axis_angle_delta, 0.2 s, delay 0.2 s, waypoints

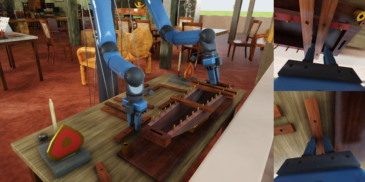R 493 -414 30, 0 0 -100, 100 2 0, 27. L 667 5 159, 31 0 -95, 1 100 1, 31. Base. Camera 955 -966 503, -58 71 -40, 77 64 1

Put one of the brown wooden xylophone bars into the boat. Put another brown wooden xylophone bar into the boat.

right position: 0.0 4.3 5.8; rotation: -0.10 -0.03 0.99 14.2; gripper: 0.0
left position: -0.5 6.9 3.1; gripper: 3.5
base: 0.0 0.0 0.0
